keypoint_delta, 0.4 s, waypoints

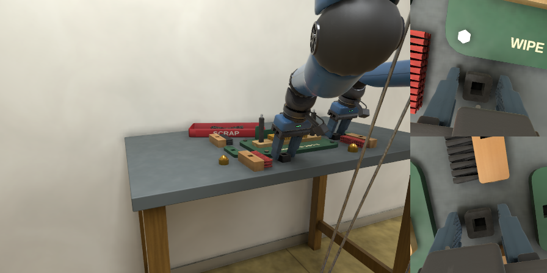R 488 239 938, -11 94 32, 95 0 32, 46. L 226 239 718, -11 94 32, 95 0 32, 46. Base. Camera 1083, -1 25 97, 100 3 0

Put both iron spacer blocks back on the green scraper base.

R499500500526501508475501491 L500500499476501492525501509 B500500500
